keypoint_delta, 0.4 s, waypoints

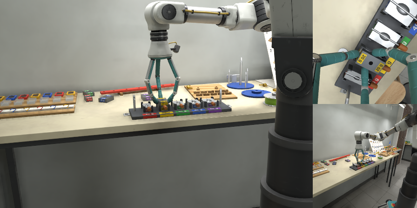R 11 300 1129, 2 100 -5, 20 -5 -98, 31, tips 0 -19 199, 20 11 200, -21 12 199. Base. Camera 342, -1 27 96, 100 3 0

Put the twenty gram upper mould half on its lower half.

R500484500499500504500500496t500497500i501501499m498502500 B500500500
